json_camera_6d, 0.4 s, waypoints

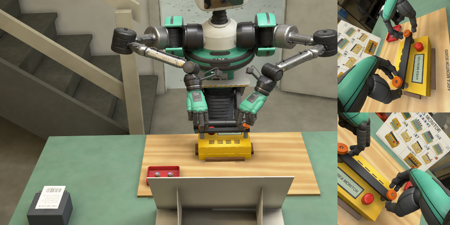R 128 49 1843, 6 85 52, 13 51 -85, 32, tips 15 23 125, 24 70 125, 6 70 125, -10 40 61, -21 39 55. L 297 46 1826, 6 85 53, 83 -34 44, 31, tips 15 -24 125, 24 -71 125, 6 -70 126, -10 -40 61, -22 -40 56. Base. Camera 1151, -6 -85 -53
{"right": {"position": [0.128, 0.049, 1.843], "rotation": [0.989, -0.122, 0.079, 0.131, 0.512, -0.849], "gripper": 0.032, "thumb": [0.015, 0.023, 0.125], "index": [0.024, 0.070, 0.125], "middle": [0.006, 0.070, 0.125], "ring": [-0.010, 0.040, 0.061], "little": [-0.021, 0.039, 0.055]}, "left": {"position": [0.297, 0.046, 1.826], "rotation": [-0.555, -0.408, 0.725, 0.829, -0.339, 0.444], "gripper": 0.031, "thumb": [0.015, -0.024, 0.125], "index": [0.024, -0.071, 0.125], "middle": [0.006, -0.070, 0.126], "ring": [-0.010, -0.040, 0.061], "little": [-0.022, -0.040, 0.056]}, "base": [0.000, 0.000, 0.000]}

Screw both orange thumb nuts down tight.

{"right": {"position": [0.126, 0.049, 1.840], "rotation": [0.677, -0.424, 0.601, 0.732, 0.302, -0.611], "gripper": 0.031, "thumb": [0.015, 0.024, 0.125], "index": [0.024, 0.070, 0.125], "middle": [0.006, 0.070, 0.125], "ring": [-0.010, 0.040, 0.065], "little": [-0.021, 0.039, 0.059]}, "left": {"position": [0.297, 0.046, 1.825], "rotation": [-0.961, -0.089, 0.262, 0.269, -0.520, 0.811], "gripper": 0.031, "thumb": [0.015, -0.023, 0.125], "index": [0.024, -0.069, 0.125], "middle": [0.006, -0.070, 0.126], "ring": [-0.010, -0.040, 0.065], "little": [-0.022, -0.040, 0.058]}, "base": [0.000, 0.000, 0.000]}
